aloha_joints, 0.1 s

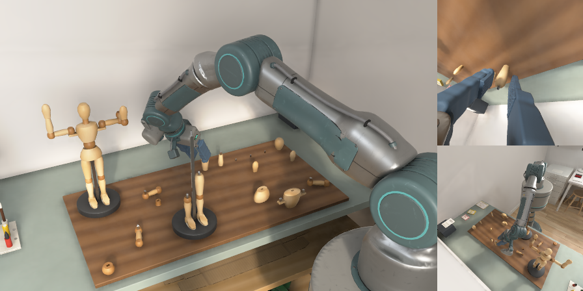R joints -30 67 63 -42 53 99, 727 248 76, 34 -42 -84, 69 72 -8, 32. Torso joints 269. Camera -488 466 844, 83 -20 -51, -23 -97 0
[-0.523, 1.170, 1.096, -0.742, 0.921, 1.736, 0.35, 0.269]

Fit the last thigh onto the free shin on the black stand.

[-0.519, 1.174, 1.094, -0.743, 0.918, 1.735, 0.35, 0.269]
